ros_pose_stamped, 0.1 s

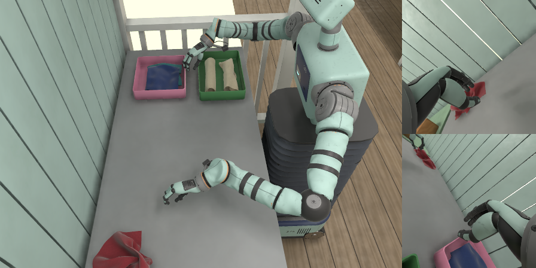R 516 -201 192, 28 17 -94, 80 50 33, 21, tips 13 22 105, 18 56 105, 3 56 105. L 586 395 109, 46 14 -88, -84 -25 -48, 22, tips 13 -22 104, 18 -57 105, 3 -57 105. Base. Camera 483 920 1067, 0 -65 -76, -100 2 -2
right_pose: {position: {x: 0.5164, y: -0.2009, z: 0.1924}, orientation: {x: 0.479, y: 0.861, z: 0.145, w: 0.083}}
right_gripper: {position: 0.0214}
right_thumb: {thumb_x: 0.0129, thumb_y: 0.0225, thumb_z: 0.1047}
right_index: {index_x: 0.0176, index_y: 0.0565, index_z: 0.1053}
right_middle: {middle_x: 0.0033, middle_y: 0.0564, middle_z: 0.1051}
left_pose: {position: {x: 0.5856, y: 0.3950, z: 0.1087}, orientation: {x: -0.776, y: 0.579, z: -0.148, w: 0.201}}
left_gripper: {position: 0.0222}
left_thumb: {thumb_x: 0.0129, thumb_y: -0.0219, thumb_z: 0.1043}
left_index: {index_x: 0.0179, index_y: -0.0566, index_z: 0.1054}
left_middle: {middle_x: 0.0030, middle_y: -0.0568, middle_z: 0.1049}
base: {forward: 0.0000, left: 0.0000, turn_left: 0.000}

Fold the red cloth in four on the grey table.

right_pose: {position: {x: 0.5041, y: -0.1811, z: 0.1926}, orientation: {x: 0.486, y: 0.855, z: 0.156, w: 0.088}}
right_thumb: {thumb_x: 0.0128, thumb_y: 0.0223, thumb_z: 0.1047}
right_index: {index_x: 0.0176, index_y: 0.0573, index_z: 0.1062}
right_middle: {middle_x: 0.0033, middle_y: 0.0565, middle_z: 0.1051}
left_pose: {position: {x: 0.6003, y: 0.4164, z: 0.1019}, orientation: {x: -0.786, y: 0.560, z: -0.151, w: 0.214}}
left_gripper: {position: 0.0220}
left_thumb: {thumb_x: 0.0131, thumb_y: -0.0218, thumb_z: 0.1043}
left_index: {index_x: 0.0179, index_y: -0.0567, index_z: 0.1054}
left_middle: {middle_x: 0.0031, middle_y: -0.0568, middle_z: 0.1049}
base: {forward: 0.0001, left: -0.0001, turn_left: 0.000}
